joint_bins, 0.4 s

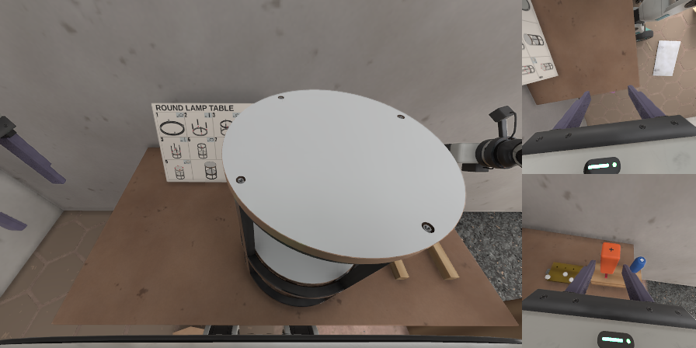R joints 91 79 -111 87 79 -26 17, 592 -525 810, 71 0 -71, 0 -100 0, 64. L joints 86 86 -69 116 97 -106 -62, 348 420 931, 0 0 -100, -100 4 0, 90. Torso joints 279. Base. Head 0 50. Camera 147 0 1243, 64 0 -77, 0 -100 0

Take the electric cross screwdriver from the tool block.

122 121 127 120 130 134 128 128 128 128 128 128 128 128 128 179 128 128 128 128 128 128
